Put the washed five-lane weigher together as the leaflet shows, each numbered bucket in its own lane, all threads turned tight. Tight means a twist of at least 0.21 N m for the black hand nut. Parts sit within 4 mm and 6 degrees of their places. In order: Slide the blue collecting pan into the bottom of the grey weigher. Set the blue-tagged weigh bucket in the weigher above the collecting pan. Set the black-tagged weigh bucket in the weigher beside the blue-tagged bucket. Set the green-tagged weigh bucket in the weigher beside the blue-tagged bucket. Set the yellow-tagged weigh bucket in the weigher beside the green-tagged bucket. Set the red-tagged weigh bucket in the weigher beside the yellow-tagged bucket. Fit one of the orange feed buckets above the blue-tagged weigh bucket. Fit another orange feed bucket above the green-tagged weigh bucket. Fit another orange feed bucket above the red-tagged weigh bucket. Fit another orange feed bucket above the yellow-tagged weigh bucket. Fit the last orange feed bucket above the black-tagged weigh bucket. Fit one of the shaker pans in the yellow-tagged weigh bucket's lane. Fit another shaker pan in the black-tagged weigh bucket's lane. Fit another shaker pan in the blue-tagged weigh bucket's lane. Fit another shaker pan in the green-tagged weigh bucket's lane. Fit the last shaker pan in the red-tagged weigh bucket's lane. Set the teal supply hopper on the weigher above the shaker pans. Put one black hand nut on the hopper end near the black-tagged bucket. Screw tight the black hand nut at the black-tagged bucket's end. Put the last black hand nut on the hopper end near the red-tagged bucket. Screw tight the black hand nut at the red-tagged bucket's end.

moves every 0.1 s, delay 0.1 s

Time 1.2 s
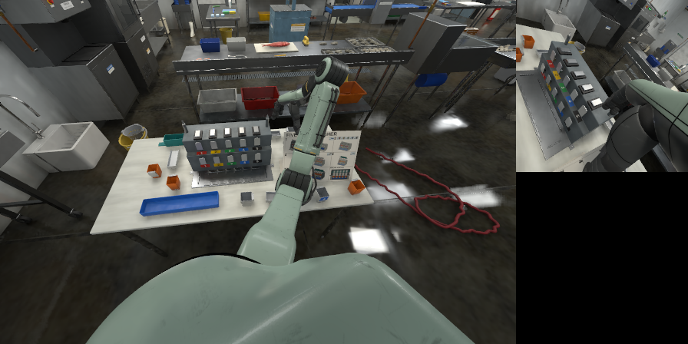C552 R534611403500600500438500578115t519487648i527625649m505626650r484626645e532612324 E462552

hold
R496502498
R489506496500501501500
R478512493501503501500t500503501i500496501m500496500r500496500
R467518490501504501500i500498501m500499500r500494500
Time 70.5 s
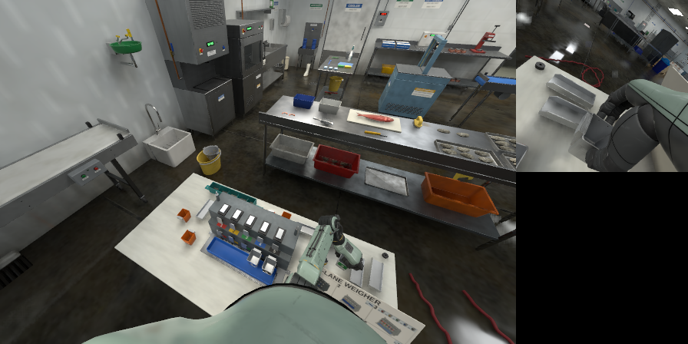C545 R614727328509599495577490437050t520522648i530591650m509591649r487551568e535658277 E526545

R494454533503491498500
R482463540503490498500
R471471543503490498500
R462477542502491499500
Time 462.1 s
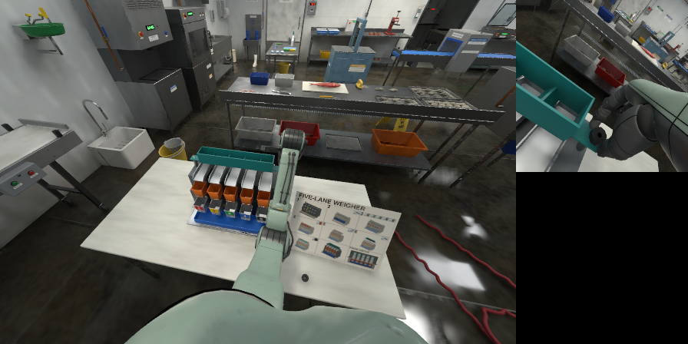C545 R534640402500600500519500598004t506539649i535570650m509554584r487551575e516639309 E467545

Rt513510497i492490495
Rt513511496i493489495
Rt513512496i494488495
Rt511513496i495487496
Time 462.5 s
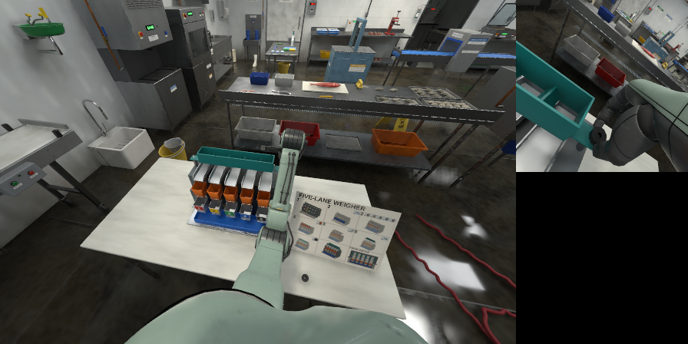C545 R534640402500600500519500598010t513535649i527574650m509554584r487551575e516639309 E467545

Rt510514496i497487496
Rt503499500i497501500
Rt500496500i499504500
Rt499496500i500505500
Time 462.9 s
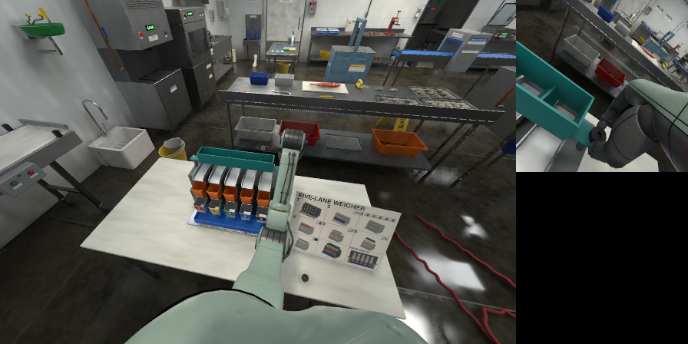C545 R534640402500600500519500598014t520532649i521576651m509554584r487551575e516639309 E467545

Rt495498499i505502499
Rt488502500i511498500
Rt484507500i516494500
Rt485509500i513492500
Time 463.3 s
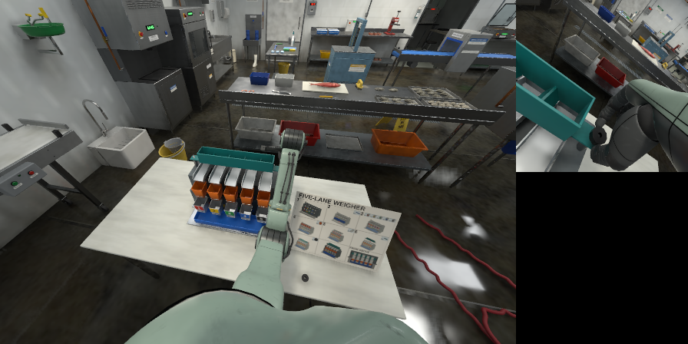C545 R534640402500600500519500598016t511531649i529578650m509554584r487551575e516639309 E467545

Rt494510499i506491499
Rt504511499i497489498
Rt511513499i493486497
Rt512508500i493490497
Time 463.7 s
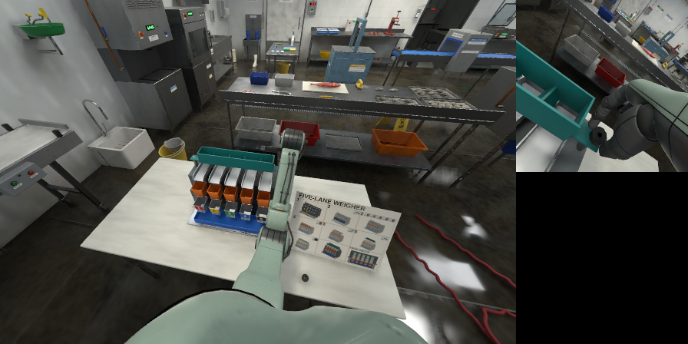C545 R534640402500600500519500598000t503542649i537568650m509554584r487551575e516639309 E467545

Rt512507500
Rt512507499i494491496
Rt513508498i494491495
Rt513508497i492490495
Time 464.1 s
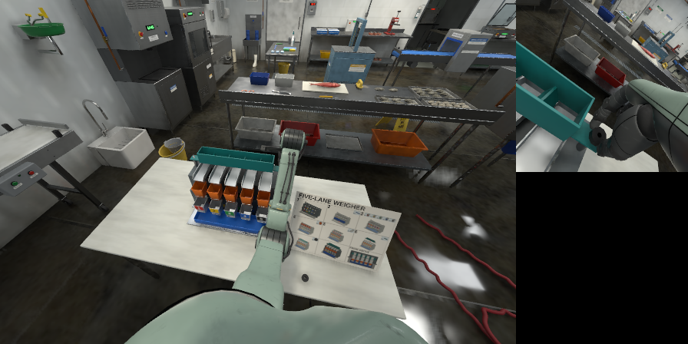C545 R534640402500600500519500598003t506539649i535569651m509554584r487551575e516639309 E467545

Rt514509497i492490495
Rt514511497i493489496
Rt513513497i494488496
Rt512514496
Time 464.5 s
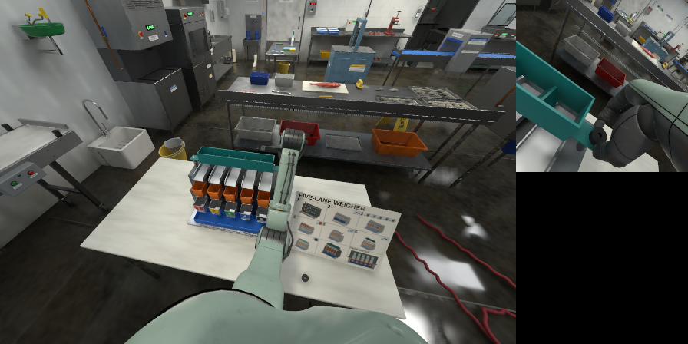C545 R534640402500600500519500598011t513534649i526574650m509554584r487551575e516639309 E467545

Rt505500499i496500499
Rt503498499i499502499
Rt501496499i500504499
Rt498498500i503503500
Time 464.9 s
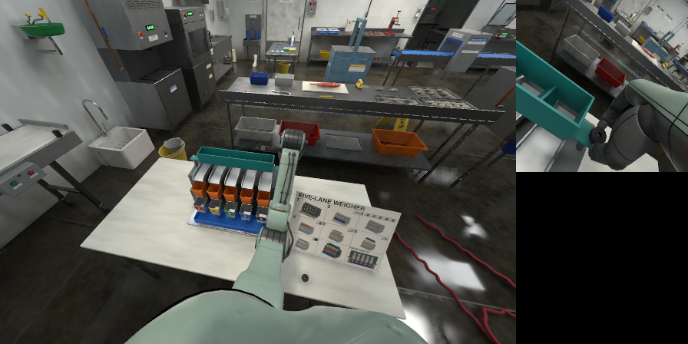C545 R534640402500600500519500598016t519531649i521577650m509554584r487551575e516639309 E467545

Rt491500500i509500500
Rt485505500i514495500
Rt484509500i515492500
Rt491510500i509491500
